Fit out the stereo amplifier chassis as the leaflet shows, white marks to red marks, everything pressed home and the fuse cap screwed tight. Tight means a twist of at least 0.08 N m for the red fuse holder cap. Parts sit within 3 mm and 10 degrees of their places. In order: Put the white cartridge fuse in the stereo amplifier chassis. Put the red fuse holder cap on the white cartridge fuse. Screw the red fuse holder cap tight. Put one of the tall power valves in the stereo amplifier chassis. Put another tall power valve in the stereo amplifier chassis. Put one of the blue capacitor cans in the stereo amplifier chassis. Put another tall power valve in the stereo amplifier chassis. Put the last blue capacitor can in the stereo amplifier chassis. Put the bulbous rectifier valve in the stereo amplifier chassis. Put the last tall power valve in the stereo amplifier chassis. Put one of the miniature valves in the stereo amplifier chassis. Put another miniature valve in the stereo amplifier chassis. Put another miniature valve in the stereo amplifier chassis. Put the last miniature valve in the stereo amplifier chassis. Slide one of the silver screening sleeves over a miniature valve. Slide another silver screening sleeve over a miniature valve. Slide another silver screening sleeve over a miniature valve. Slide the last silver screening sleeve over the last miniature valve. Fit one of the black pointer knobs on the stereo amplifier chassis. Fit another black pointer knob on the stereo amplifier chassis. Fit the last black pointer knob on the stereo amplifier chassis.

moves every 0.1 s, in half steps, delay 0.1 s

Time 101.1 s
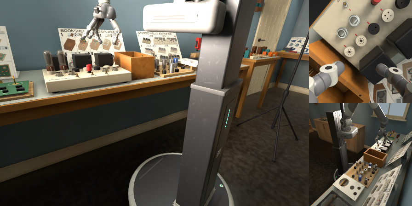C524 R437515492498600500402499520058t500458675i530625657m500540678r470624657e503375473

R586506565502496499500e551494515
R586506565
R585506563499498498500
R583506564499496498500
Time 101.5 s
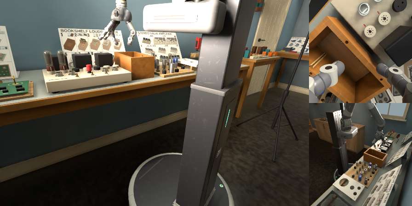C524 R456516507498600500402498518058t500458675i530625657m500540678r470624657e514373476

R583508564
R585506563499498498500
R586506565499496498500
R585506563502496499500
